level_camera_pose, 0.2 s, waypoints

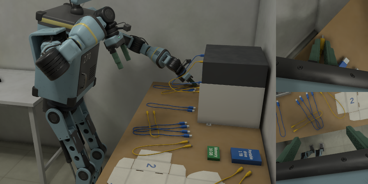R -66 417 1330, 38 92 -9, -24 0 -97, 110. L 354 765 1947, 68 71 20, 28 0 -96, 11. Base. Camera 1632, -1 39 92, 100 2 0
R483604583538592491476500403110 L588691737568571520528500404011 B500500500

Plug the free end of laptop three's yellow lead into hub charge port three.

L588689737569571518526500403000
